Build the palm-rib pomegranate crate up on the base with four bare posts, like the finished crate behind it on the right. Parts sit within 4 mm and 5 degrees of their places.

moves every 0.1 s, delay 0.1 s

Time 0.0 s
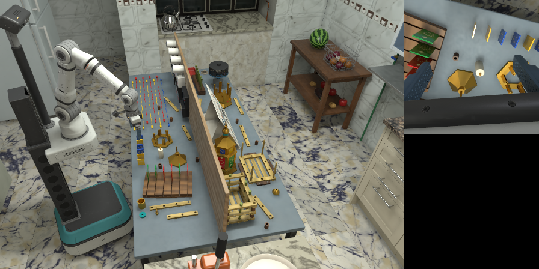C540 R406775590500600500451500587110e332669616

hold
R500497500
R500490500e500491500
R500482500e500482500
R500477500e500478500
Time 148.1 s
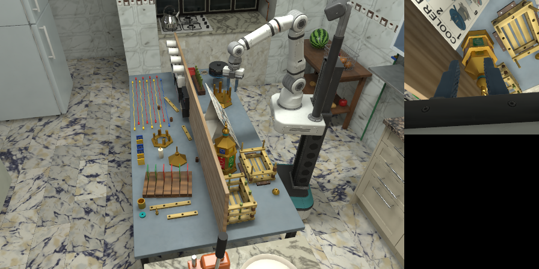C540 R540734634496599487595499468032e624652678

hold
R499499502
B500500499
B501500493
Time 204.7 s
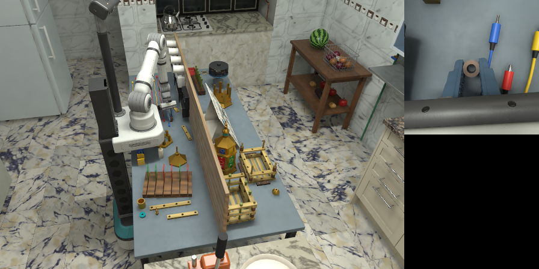C540 R443839704520589459411500455019e428696711

hold
R500488500500500500492
R500473500
R501456496
R503444491499501499500
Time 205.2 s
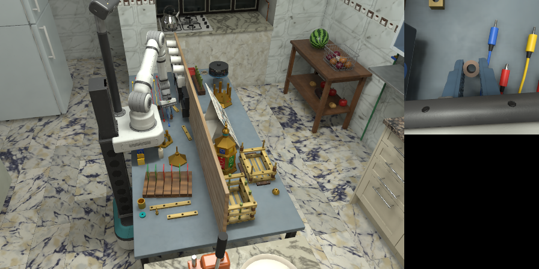C540 R443831703520589459411500455019e427691708

R505438485498501499500
R507437480497501499500
R510438476497502499500
R513439474497502499500
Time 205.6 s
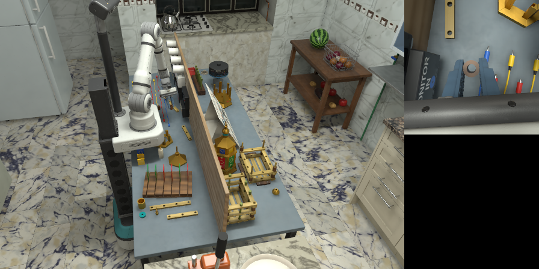C540 R445805697521588458410500456019e424671688

R516439473497503499500
R518440473497504499500
R521441474497504499500
R524442474497504499500
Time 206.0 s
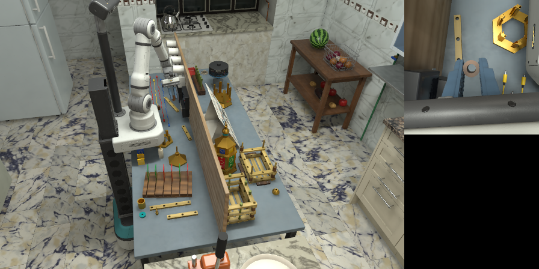C540 R452779685520587454408500461019e422657662

R528444473497505499500
R530446473497505499500
R534448473498505499500
R539453472498505499500
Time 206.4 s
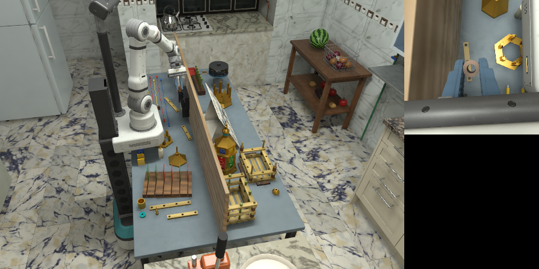C540 R464756674517585451405500467019e417651641

R546462470498505499500
R552473470499504499500
R557488471499503500500
R560501471500502500500
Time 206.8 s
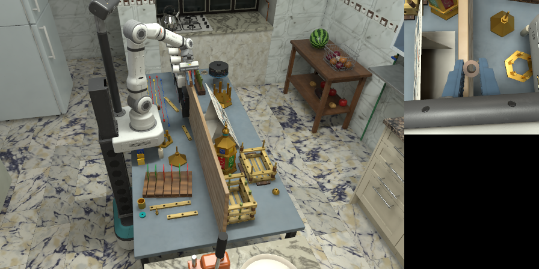C540 R484741661514585449403500474019e415650634

R561513473
R561520474501500499500
R560524474501500499500
R559526474501501499500
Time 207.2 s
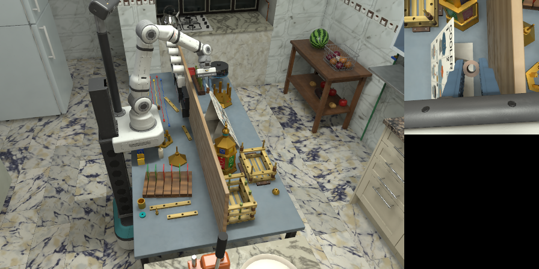C540 R509747650512586450403500476019e429652640

R558527474501501500500
R558528474501501500500
R557529474
R557530474502500499500
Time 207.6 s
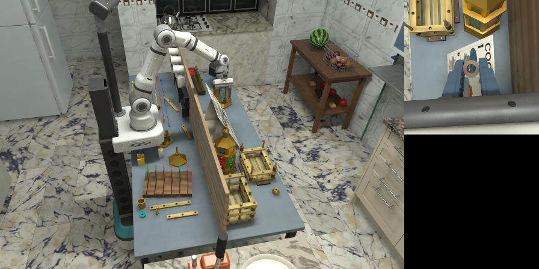C540 R534758639510586451402499478019e449659643

R557530474502500499500
R557530473501501500500
R557530474501501500500
R556530475502501499500
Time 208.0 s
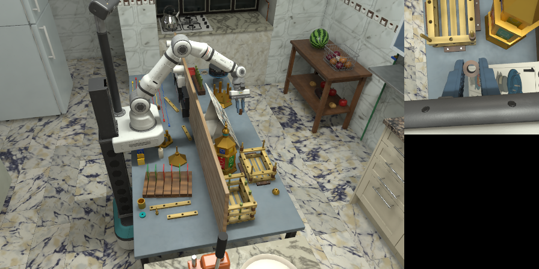C540 R558770629509588452402499479019e470672641

R555530475
R553531475501500500500
R549534478501500500500
R542536480
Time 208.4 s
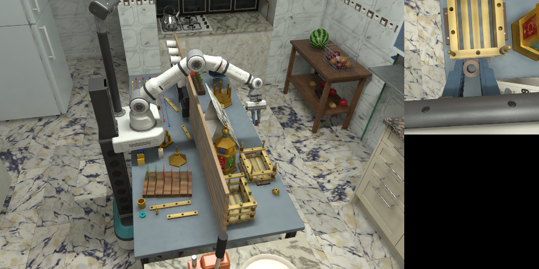C540 R580782619508589455402499480019e489690637

R530537485501500499500
R519537491
R510530496
R504521498
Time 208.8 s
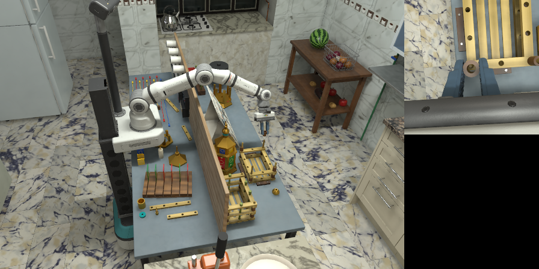C540 R592797613509589456402500481019e501709634

R501510500
R500504500500501500500
R500500500
hold
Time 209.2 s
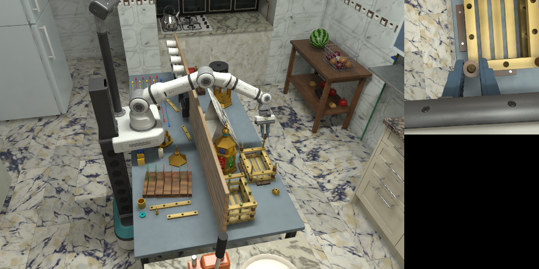C540 R593801613509589455402500481019e502713634

hold
R499502500
R499504501
R499506501
R500506501
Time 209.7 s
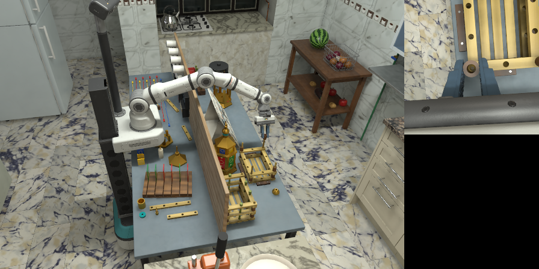C540 R593802613509589455402500481019e502714634

R500506500
R500505500
R499505500
R500505500
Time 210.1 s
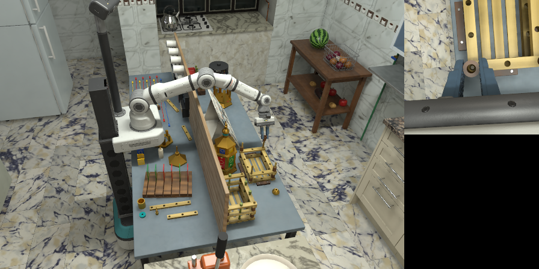C540 R593804613508589455402500481019e503715634

R500505500
hold
hold
hold
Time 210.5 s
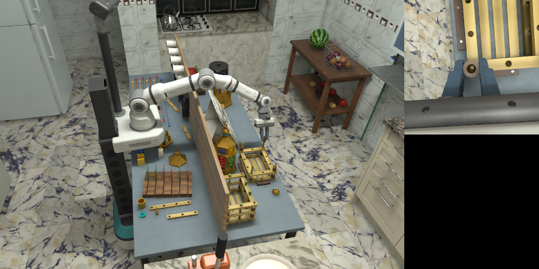C540 R593806613508589455402500481019e503716634

hold
R500509500
R500520500
R500527500
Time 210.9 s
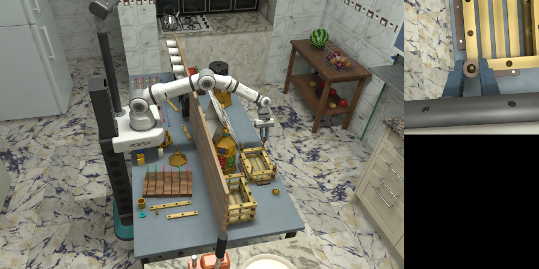C540 R593809613508589455402500481019e504717634

R500527500
R499522500
R499515500
R499508500
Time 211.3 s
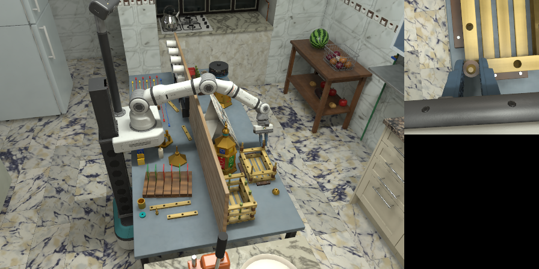C540 R593819613508589455402500481019e506724634

hold
hold
R500501500501500500516
hold
hold
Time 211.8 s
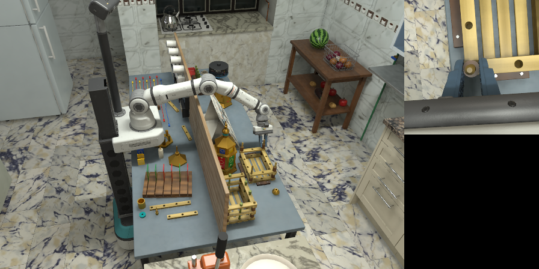C540 R593820613509589455402500481019e506725634

hold
hold
hold
R499493503
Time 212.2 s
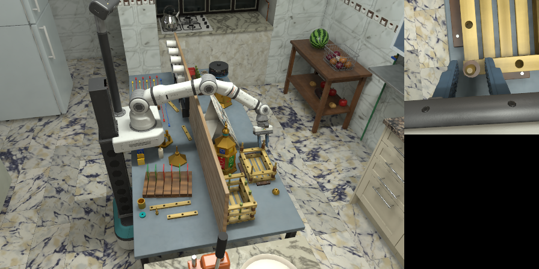C540 R593821614509589456402500481035e506725634

R498483508
R497472513500499500507
R496465517
R488459523500501500500
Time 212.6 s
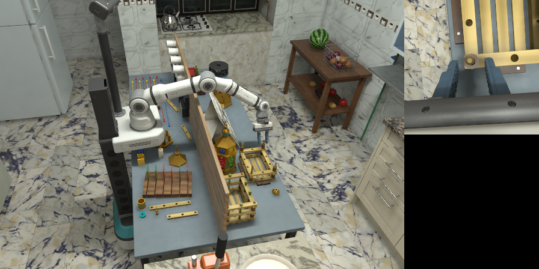C540 R592814617509589456402500481035e505720635

R477454528
R465454530499502500500
R456459530
R451464529500502501500
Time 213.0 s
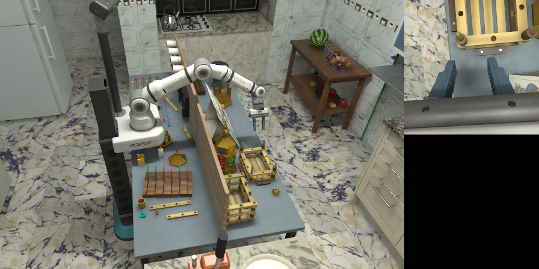C540 R583796628509589455402501482042e496702641

R449466528500503501500
R447468528500503501500
R447468528500503501500
R447468528500503501500
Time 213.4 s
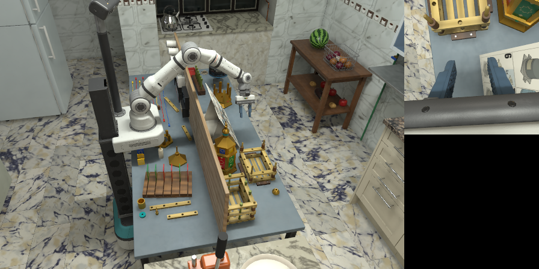C540 R561781640508589455401501485042e480682646

R448467529500503500500
R448467529499503501500
R448467529499503501500
R448468529500503501500
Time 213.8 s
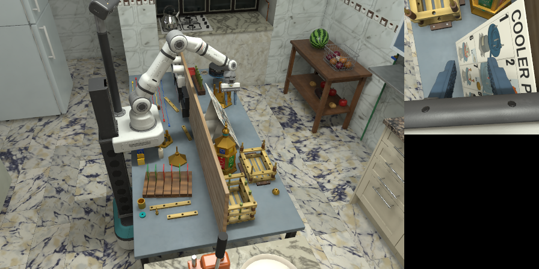C540 R539767652506589454401501489042e462667649

R447468529500503501500
R446469529500503501500
R446471529500503501500
R445474528500503501500
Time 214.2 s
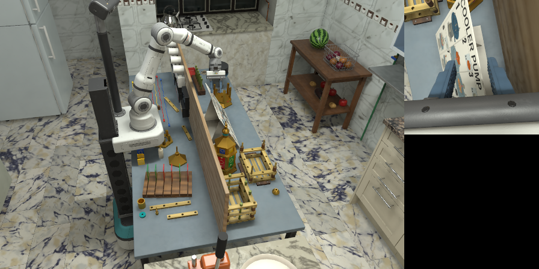C540 R516754664504589454400501493042e444658649

R443477528500503501500
R441483528500503501500
R439489529500503501500
R439498530500503501500
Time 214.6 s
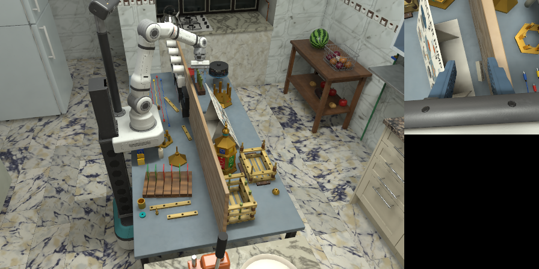C540 R491744675502589454400501497042e428653646

R441508531501503501500
R444519532501503501500
R448529532
R452537532501502500500
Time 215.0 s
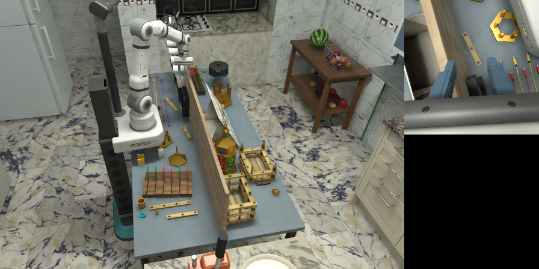C540 R466747688500589454400501500042e421652646

R455542531
R457544530502501501500
R459546530
R460547532502501501500
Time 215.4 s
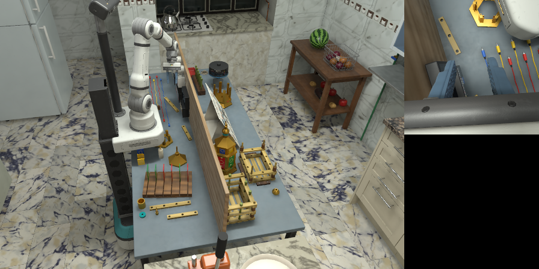C540 R446764700500589455400501502042e421655659

R461548533
R464548534
R467549536
R471549539501501500500
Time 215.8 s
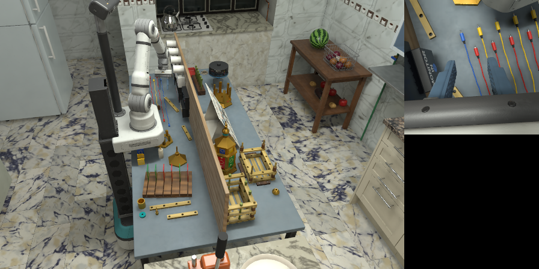C540 R428786716499590456400500502042e418667683

R475550542501502500500
R480551541500502501500
R485552538499502501500
R490551530
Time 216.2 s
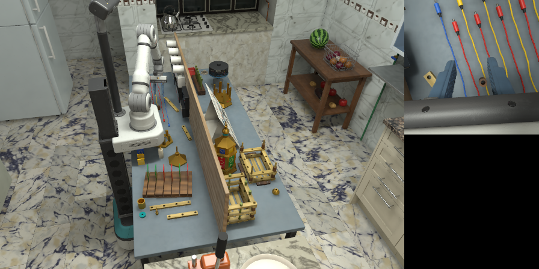C540 R419804730498590456400500504042e415679699

R494546520500501500500
R497537511
R499526505
R500515502
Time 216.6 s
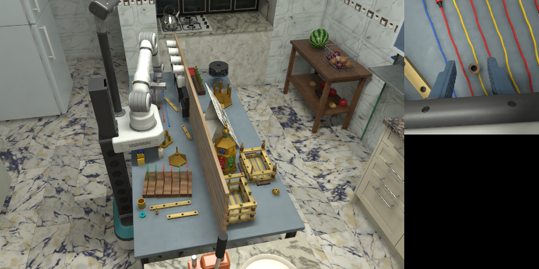C540 R416823740498589454400500506042e415696713

R500506501
R500502500
hold
hold
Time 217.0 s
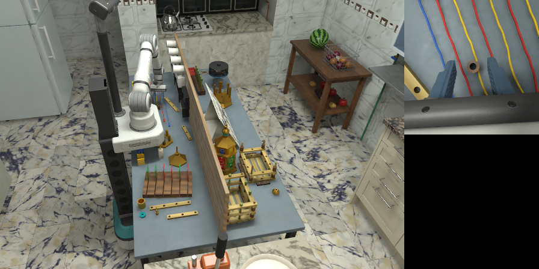C540 R416827740497589455400500506042e415699714

R500508499
R499517499
R499522499
R499523499
